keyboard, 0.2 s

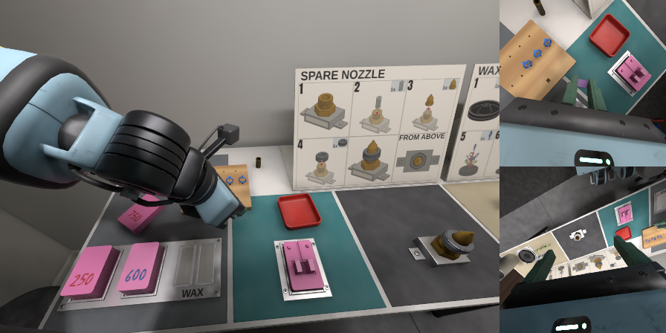R 328 10 53, 0 100 0, -100 0 10, 110. L -27 314 208, 38 88 29, 59 1 -81, 18. Base. Head 6 45. Camera 409, 0 71 71, 100 0 0

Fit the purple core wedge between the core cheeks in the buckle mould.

L> d38 s28 e10 x3
